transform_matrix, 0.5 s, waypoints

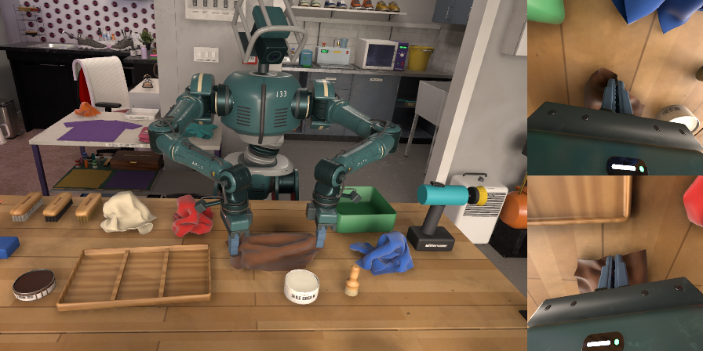R 563 -77 14, 0 -1 -100, -95 -31 0, 3. L 544 156 31, -1 0 -100, 100 -1 -1, 3. Base. Camera 1350 -55 604, -90 5 -43, 3 100 6
right matrix: 0.310 -0.951 -0.001 0.563 -0.951 -0.310 -0.006 -0.077 0.005 0.003 -1.000 0.014; gripper: 0.003
left matrix: 0.009 1.000 -0.007 0.544 1.000 -0.009 0.001 0.156 0.001 -0.007 -1.000 0.031; gripper: 0.003
base: 0.000 0.000 0.000

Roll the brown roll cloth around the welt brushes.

right matrix: 0.213 -0.977 -0.004 0.557 -0.977 -0.213 -0.006 -0.077 0.005 0.005 -1.000 0.027; gripper: 0.000
left matrix: 0.009 1.000 -0.006 0.544 1.000 -0.009 0.001 0.156 0.001 -0.006 -1.000 0.031; gripper: 0.000
